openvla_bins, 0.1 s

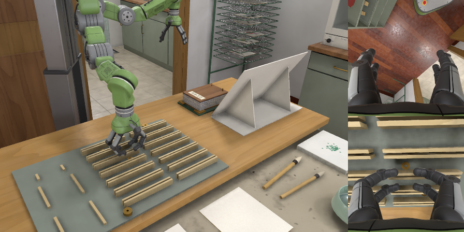R -163 121 1045, -2 87 49, -79 28 -54, 28, tips 18 -22 131, 18 22 131, -18 22 131, -18 -22 131. L -5 -457 1808, -2 88 48, -95 -16 25, 126, tips 19 74 147, 18 -74 147, -18 -74 147, -18 74 147. Base. Camera 651, 2 -87 -49

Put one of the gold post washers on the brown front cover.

128 133 131 128 128 128 56 128 128 128 128 128 128 128 128 128 128 128 128 128 128 128 128 128 128 255 128 128 128 128 128 128 128 128 128 128 128 128 128 128 128
